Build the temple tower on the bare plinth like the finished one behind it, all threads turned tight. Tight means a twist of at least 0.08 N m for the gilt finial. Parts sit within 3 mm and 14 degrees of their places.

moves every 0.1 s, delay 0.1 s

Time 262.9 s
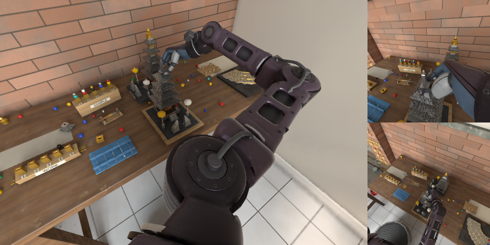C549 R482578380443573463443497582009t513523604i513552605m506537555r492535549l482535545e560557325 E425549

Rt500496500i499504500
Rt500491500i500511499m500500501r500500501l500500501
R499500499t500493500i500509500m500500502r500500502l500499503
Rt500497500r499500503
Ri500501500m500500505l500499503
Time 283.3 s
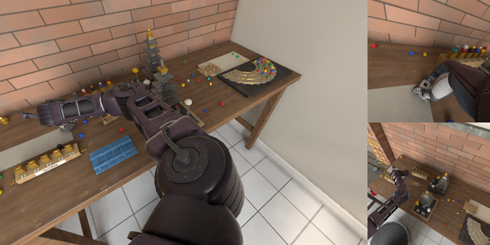C549 R381625359457590500499500600009t513524604i513553605m505537561r492534554l482533550e468574334 E425549

R501488499t501512497i502489497m500500497r500500498l501500498
R504479501499498500500r500500498l500500498
R510472503499495500500m500500497r500500498l500500498
R522466506499491501500e530479521
R534463510498488501500t502511497m500500498r500500498l500500498e545476525
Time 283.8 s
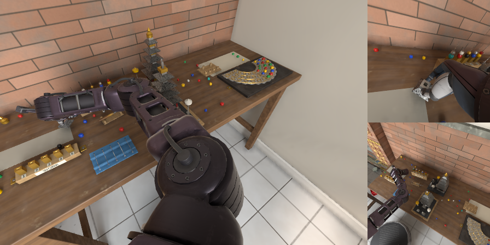C549 R383618360457590498496500600008t512525604i513553605m505537557r492534551l482533546e471571337 E425549

R542463512498488501500m500500498r500500498
R546464513498488500500
R547467512499488500500m500501498r499501498l500501498
R549467512499489500500
R549468511500489501500
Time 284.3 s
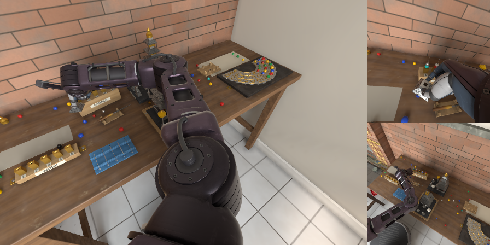C549 R402601365458590488477502597008t512525604i513553605m505537554r492534548l482533544e495560347 E425549

R549467511500490501500
R549468510500490501500
R549468509500491500500r500501500l500501500
R548468509501491500500
R548468509501491500500
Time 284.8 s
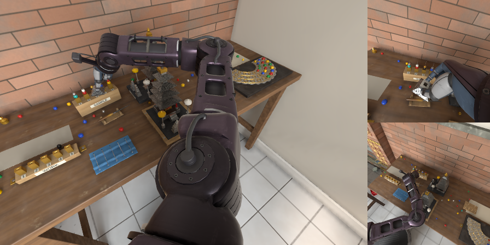C549 R426586370459589481460502592008t512525604i513553605m505538553r491535547l482534543e521550346 E425549

R548468508501491500500
R548469507501491500500e536493485
R548468508501491500500
R548469508501491500500
R548470507502491499500
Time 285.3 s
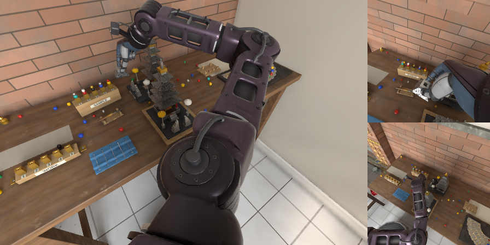C549 R451570375462589477447500585008t512525604i513553605m505538553r491535547l482535543e541545339 E425549

R548470507502491500500
R546473507501491500500
R544478507501490499500
R535487506500490499500e508494493
R525498505499490498500e504490496
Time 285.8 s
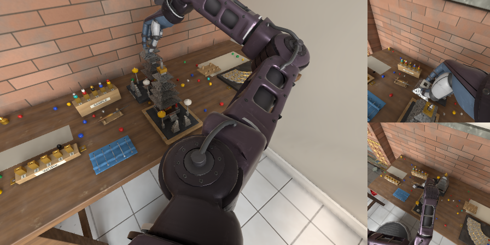C549 R477555379467590473433497574008t512525604i513553605m505538553r491535547l482535543e552544331 E425549

R514508503499493498500e504489495
R505514501e504490495
R500514499500499499500e503493496
R499507499
hold
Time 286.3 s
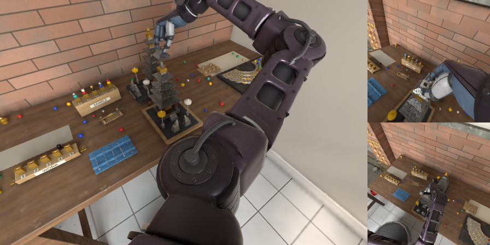C549 R482559380470590469427500568008t512525604i513553605m505538553r491535547l482535543e554539329 E425549

hold
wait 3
Rt503511497r500501499
R497500499
hold
hold
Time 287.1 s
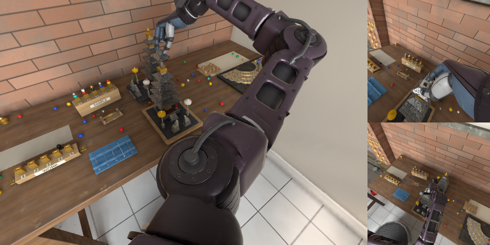C549 R482560380471590469427500568008t514525604i513553605m505538553r492536547l482535543e554539329 E425549

hold
R499500499501502500500
R499501499501504501500
R500501499501505501500
R500501500501504501500
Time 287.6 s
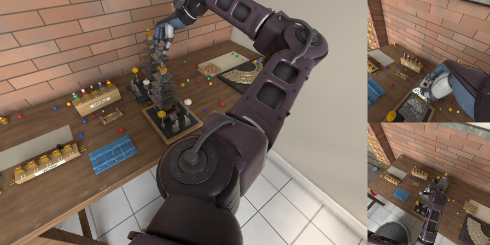C549 R482560380470591471429499570008t514525604i513553605m505538553r492536547l482535543e555539329 E425549

R500501500500503501500
hold
R499503499
R499506499
R499508499
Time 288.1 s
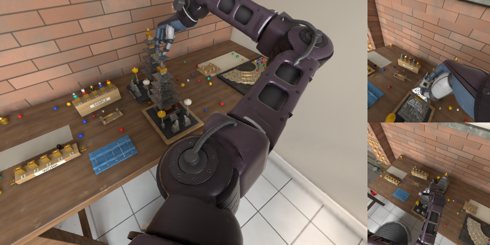C549 R482561380467590472432498573008t514525604i513553605m505538553r492536547l482535543e556539328 E425549

R499509499
R499509499
R499509499
R499509499t500511497
R499509499
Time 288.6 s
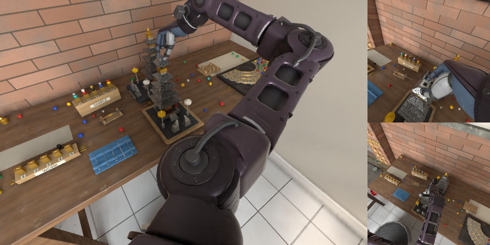C549 R482566380467590472432498573008t514525604i513553605m505538553r492536547l482535543e557540327 E425549

R499508499
R499507499
R499505499
hold
hold
